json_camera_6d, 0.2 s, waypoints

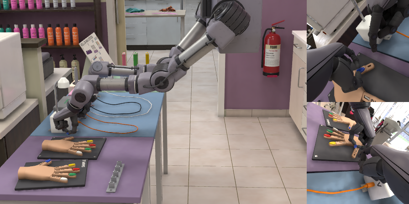R -302 82 2029, 4 98 19, -63 17 -76, 0, tips 27 83 88, 26 110 121, 5 40 64, -11 38 59, -27 36 55. L -353 132 1916, 2 95 30, 86 14 -49, 2, tips 15 -34 109, 22 -56 110, 5 -45 63, -12 -43 56, -28 -40 51. Base. Camera 739, -2 -95 -30
{"right": {"position": [-0.302, 0.082, 2.029], "rotation": [0.775, 0.086, -0.627, -0.631, 0.171, -0.757], "gripper": 0.000, "thumb": [0.027, 0.083, 0.088], "index": [0.026, 0.110, 0.121], "middle": [0.005, 0.040, 0.064], "ring": [-0.011, 0.038, 0.059], "little": [-0.027, 0.036, 0.055]}, "left": {"position": [-0.353, 0.132, 1.916], "rotation": [0.508, -0.268, 0.819, 0.861, 0.139, -0.489], "gripper": 0.002, "thumb": [0.015, -0.034, 0.109], "index": [0.022, -0.056, 0.110], "middle": [0.005, -0.045, 0.063], "ring": [-0.012, -0.043, 0.056], "little": [-0.028, -0.040, 0.051]}, "base": [0.000, 0.000, 0.000]}

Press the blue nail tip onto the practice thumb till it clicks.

{"right": {"position": [-0.301, 0.083, 2.029], "rotation": [0.774, 0.086, -0.628, -0.632, 0.168, -0.756], "gripper": 0.000, "thumb": [0.027, 0.084, 0.087], "index": [0.027, 0.111, 0.121], "middle": [0.005, 0.040, 0.064], "ring": [-0.011, 0.038, 0.059], "little": [-0.027, 0.036, 0.055]}, "left": {"position": [-0.358, 0.137, 1.933], "rotation": [0.485, -0.271, 0.831, 0.874, 0.132, -0.467], "gripper": 0.001, "thumb": [0.017, -0.045, 0.104], "index": [0.021, -0.046, 0.104], "middle": [0.005, -0.045, 0.063], "ring": [-0.012, -0.042, 0.056], "little": [-0.027, -0.040, 0.051]}, "base": [0.000, 0.000, 0.000]}
